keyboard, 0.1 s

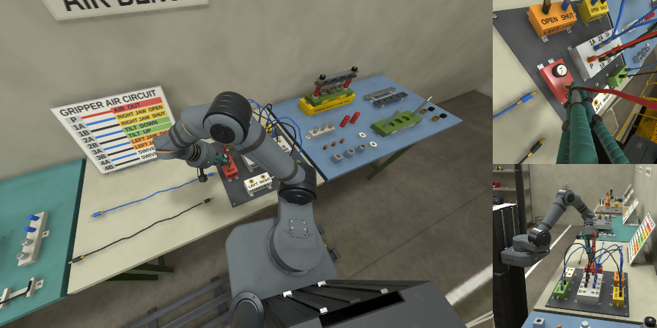R -89 604 435, 47 80 38, 59 -60 54, 11. Base. Head -13 55. Camera 717, 0 82 57, 100 0 0

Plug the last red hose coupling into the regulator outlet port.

> f3 x11
